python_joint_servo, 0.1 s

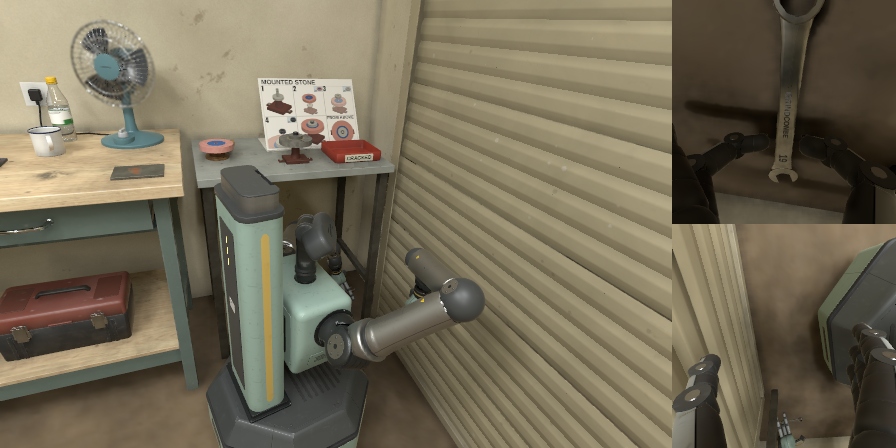R joints -29 143 56 131 -65 40 8, 383 -176 426, -1 0 -100, -99 16 1, 126, tips 0 -75 145, 23 74 147, 0 74 147, -23 74 147. L joints 78 58 -120 62 -38 12 13, 557 554 13, 20 -3 -98, -1 100 -3, 26, tips 0 23 129, 23 -103 129, 0 -21 130, -23 -102 129. Torso joints 31. Base. Camera -388 -849 1326, 47 75 -46, 86 -51 6
right.servo_j([-0.511, 2.487, 0.985, 2.289, -1.134, 0.698, 0.136])
right.gripper.move(0.126)
right.move_thumb(0.000, -0.075, 0.145)
right.move_index(0.023, 0.074, 0.147)
right.move_middle(0.000, 0.074, 0.147)
right.move_ring(-0.023, 0.074, 0.147)
left.servo_j([1.357, 1.019, -2.100, 1.080, -0.668, 0.202, 0.219])
left.gripper.move(0.026)
left.move_thumb(0.000, 0.023, 0.129)
left.move_index(0.023, -0.103, 0.129)
left.move_middle(0.000, -0.021, 0.130)
left.move_ring(-0.023, -0.102, 0.129)
torso.move(0.031)
base.move(0.000, 0.000, 0.000)

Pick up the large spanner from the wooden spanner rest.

left.servo_j([1.344, 1.012, -2.097, 1.068, -0.659, 0.203, 0.220])
left.gripper.move(0.025)
left.move_thumb(0.000, 0.022, 0.129)
left.move_middle(0.000, -0.021, 0.131)
left.move_ring(-0.023, -0.102, 0.130)
